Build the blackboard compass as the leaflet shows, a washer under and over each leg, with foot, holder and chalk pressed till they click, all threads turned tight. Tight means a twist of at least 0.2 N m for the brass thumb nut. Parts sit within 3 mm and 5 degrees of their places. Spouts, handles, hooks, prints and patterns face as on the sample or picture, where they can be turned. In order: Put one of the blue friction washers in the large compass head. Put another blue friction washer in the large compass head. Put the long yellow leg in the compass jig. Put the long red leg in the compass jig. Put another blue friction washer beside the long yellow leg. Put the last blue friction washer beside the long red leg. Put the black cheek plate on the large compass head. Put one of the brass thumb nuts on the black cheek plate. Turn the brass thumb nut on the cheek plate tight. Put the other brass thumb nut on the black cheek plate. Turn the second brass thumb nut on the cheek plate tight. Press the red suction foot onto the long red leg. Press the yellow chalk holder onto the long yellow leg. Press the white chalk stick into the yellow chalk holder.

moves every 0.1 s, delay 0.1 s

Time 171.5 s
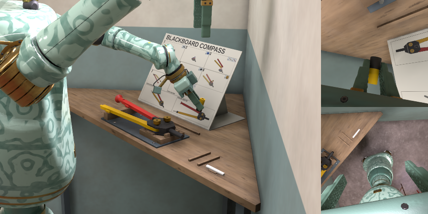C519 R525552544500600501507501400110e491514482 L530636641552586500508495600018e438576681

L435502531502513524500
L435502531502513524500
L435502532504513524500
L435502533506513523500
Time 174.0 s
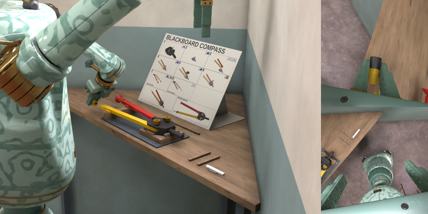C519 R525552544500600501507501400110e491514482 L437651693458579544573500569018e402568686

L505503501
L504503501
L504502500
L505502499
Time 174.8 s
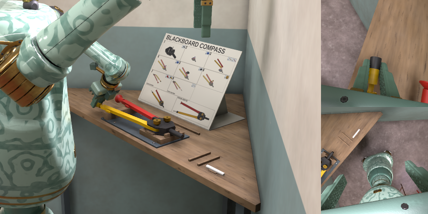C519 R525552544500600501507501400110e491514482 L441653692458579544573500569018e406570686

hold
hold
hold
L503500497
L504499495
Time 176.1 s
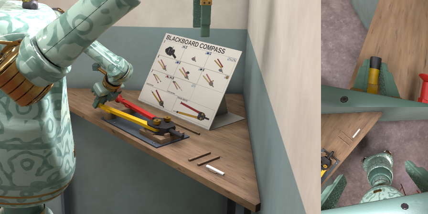C519 R525552545500600501507501400110e491514482 L442653690457578545573501569018e409571686

hold
L507498494
L505499496
L503499497
L502499499
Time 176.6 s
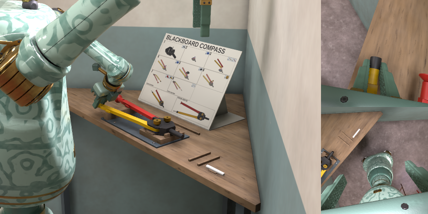C519 R525552545500600501507501400110e491514482 L443653690457578545573501569018e408571686

L500499501
L499500501
L498500501
hold
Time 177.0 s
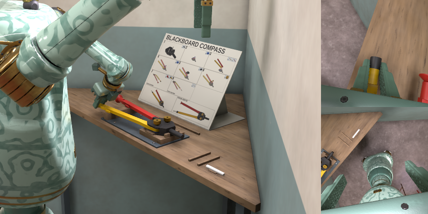C519 R525552544500600501507501400110e491514482 L443653690458579544573500568018e408570686

L499499501
hold
L499499501501500500511
hold
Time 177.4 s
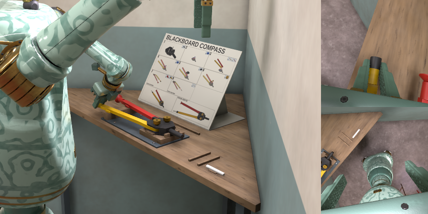C519 R525552544500600501507501400110e491514482 L443653691458579544573500569018e407570686

L499500500
hold
hold
hold
hold
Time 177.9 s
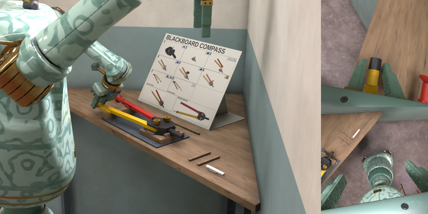C519 R525552544500600501507501400110e491514482 L442653691458579545573500569029e407570686

L502492498500500500506
L504484495
L505472493
L507465492499498500500
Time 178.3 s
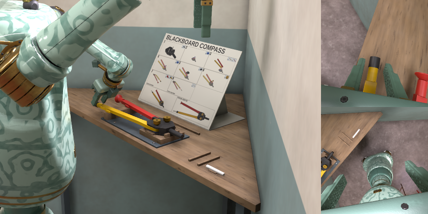C519 R525552544500600501507501400110e491514482 L443649689458579545573500569035e407570686

L515468488499492499500
L526478483498484498500
L540489474497475496500
L551497466497468494500
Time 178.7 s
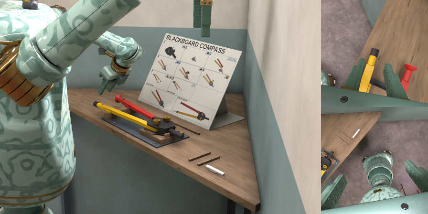C519 R525552544500600501507501400110e491514482 L452637683454581535560500580035e409569686

L553500462497466493500e553506493
L551501461498466493500
L551501460499465492500
L551501458500464491500
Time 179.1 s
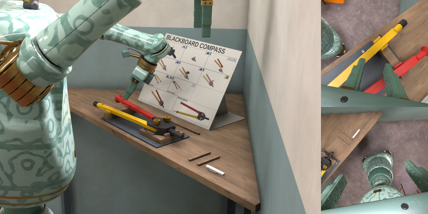C519 R525552544500600501507501400110e491514482 L474637667450587507514500599035e431572683

L550501457501465491500
L548501456502465492500
L546501455503465492500
L546501454504464491500
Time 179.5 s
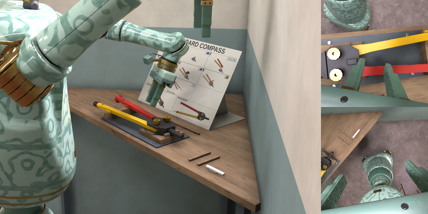C519 R525552544500600501507501400110e491514482 L495637648463592486462499592035e446573678

L544501453505464492500
L541501453505465493500
L539501451506465494500e526497482
L538501449507464494500e529494478
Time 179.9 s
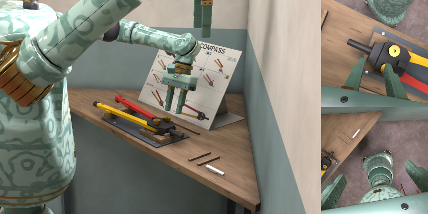C519 R525552544500600501507501400110e491514482 L514637627482596478420499560035e457574671

L535500449508464495500
L532500449507465496500
L530501448507465497500
L529500445508465498500
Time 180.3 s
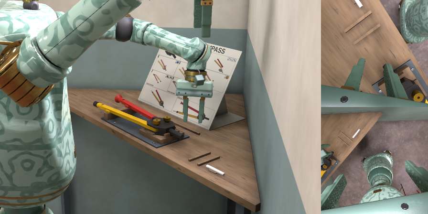C519 R525552544500600501507501400110e491514482 L528637605497598483401499511035e470572659

L526500444508465500500
L523501444508465501500
L520504448507465501500
L517510454506468501500
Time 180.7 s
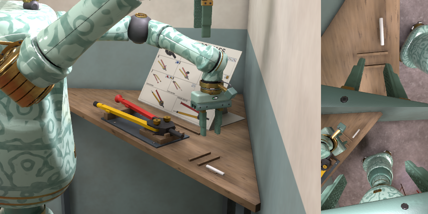C519 R525552544500600501507501400110e491514482 L538638580500600495409498459035e485568636

L511523469504481500500e509510453
L505534485502494499500e503518472
L501532496
L500523500500500499500
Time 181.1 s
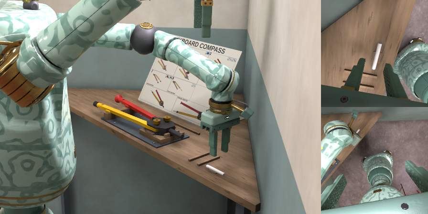C519 R525552544500600501507501400110e491514482 L542649569499600500421500439035e489572615

L500512500
hold
hold
hold
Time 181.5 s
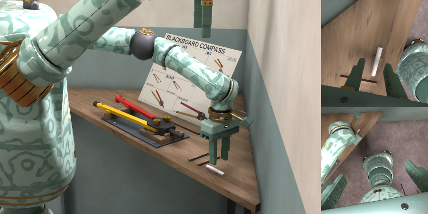C519 R525552544500600501507501400110e491514482 L542653569500600500421500439035e489576614

hold
hold
L497506499500500500481
L494512499500499500500
L495513499
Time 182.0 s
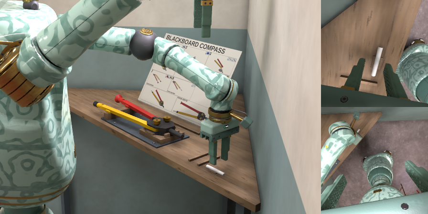C519 R525552544500600501507501400110e491514482 L541655568500600500421500439019e488578614

L498511500
L499510500
L499509500
hold
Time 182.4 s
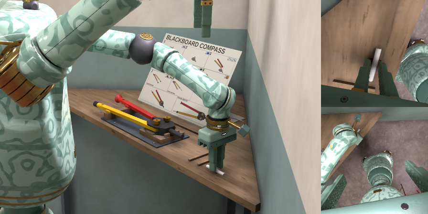C519 R525552544500600501507501400110e491514482 L540660568500600500421500438016e488580613

L500501500
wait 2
L499501500
L499502500
hold
L499503499
hold
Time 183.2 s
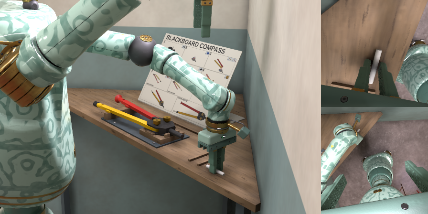C519 R525552544500600501507501400110e491514482 L540661568500600500422500438016e488581613

hold
L499501500500500500484
L499500500
hold
L500500500
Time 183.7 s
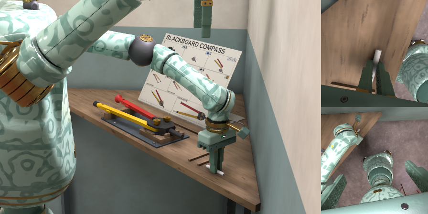C519 R525552544500600501507501400110e491514482 L540661568500600500422500438008e488581613

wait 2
L500492500
L500482500
L499470500
L498461500
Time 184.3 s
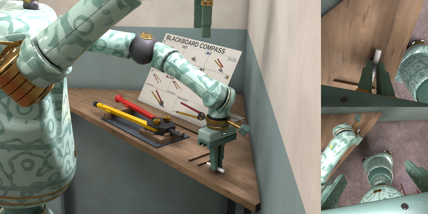C519 R525552544500600501507501400110e491514482 L541657568500600500422500438008e488579614

L498458505500499500500e502470512
L496462513500496501500
L490475532500484501500
L485487549500472500500
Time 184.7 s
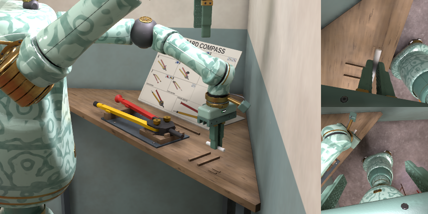C519 R525552544500600501507501400110e491514482 L540641571501600500423501436008e489567620

L481495559499467500500
L478499561499467501500
L475501561500466501500
L473500561500464501500e471487546
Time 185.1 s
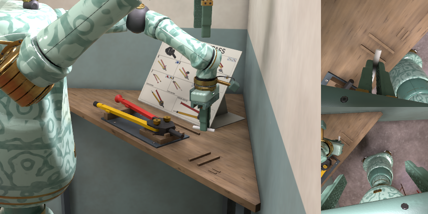C519 R525552545500600501507501400110e491514482 L533637594501600500458500409008e481560642

L470500559500464501500e467485543
L467500557500465501500
L464501556500465500500
L461501554500464500500
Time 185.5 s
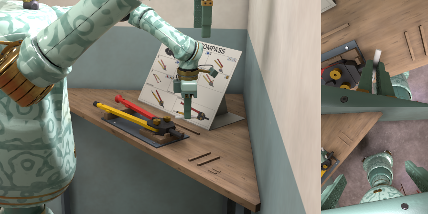C519 R525552544500600501507501400110e491514482 L521637620500600500509500400008e467555662

L458501551500464501500e450504536
L457501549500464501500e446512533
L454501548500464501500e439517530
L451501546500464501500e436515524
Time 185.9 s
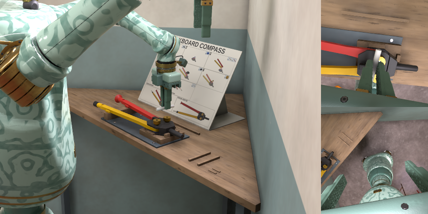C519 R525552544500600501507501400110e491514482 L504637642501600500559500419008e445556678

L448501543500464501500e434516517
L447501540500465501500
L445501538500465501500
L443501536500466501500
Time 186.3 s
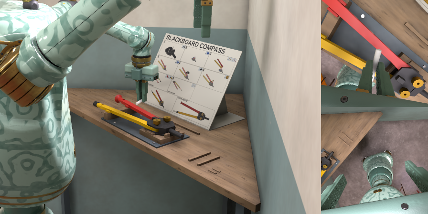C519 R525552544500600501507501400110e491514482 L483637661500600500592499460008e416563686

L441501533501466501500
L441501531501466501500
L444502529500468501500e441515478
L448505527500470501500e450513476
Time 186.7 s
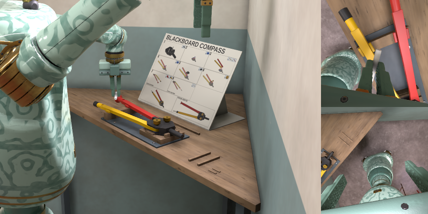C519 R525552544500600501507501400110e491514482 L456637678501600500599499515008e380573679

L459511525500468501500e467509481
L470516523500467501500e480505487
L480516519501472501500e488503492
L487512514501480501500e494501496
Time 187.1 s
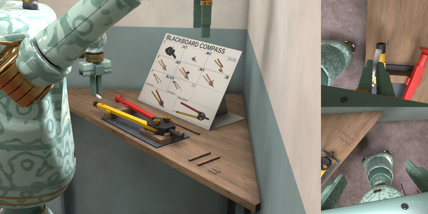C519 R525552544500600501507501400110e491514482 L440642688500600499581500558008e369576673

L493506507500490501500e499501499
L498501502500497500500
hold
hold
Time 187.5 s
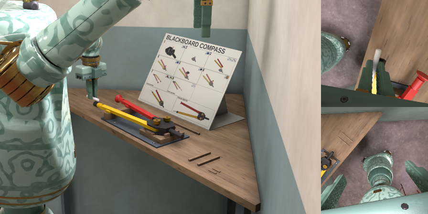C519 R525552544500600501507501400110e491514482 L438645691500600500573500569008e369577672

L496502506
L493505512
L490507519
L488508523e499506498
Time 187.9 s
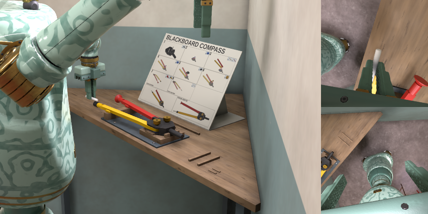C519 R525552544500600501507501400110e491514482 L435647696500600500573500569008e368577672

L490509519
L493509512
L497510506
L500509501
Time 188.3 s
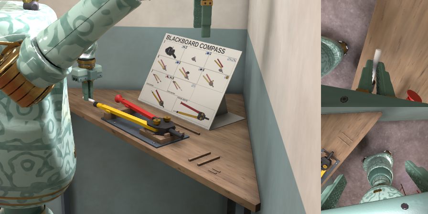C519 R525552544500600501507501400110e491515482 L432650702500600500573500569008e368579672

L501505499
hold
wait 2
L501499498
L502499497
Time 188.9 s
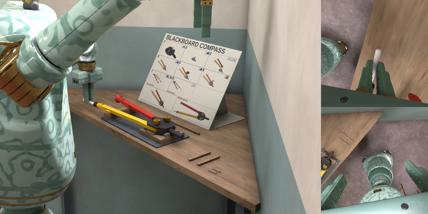C519 R525552544500600501507501400110e491515482 L433652702500600500573500569008e369579672

L503500497
L503500496
L503499496
L502499497
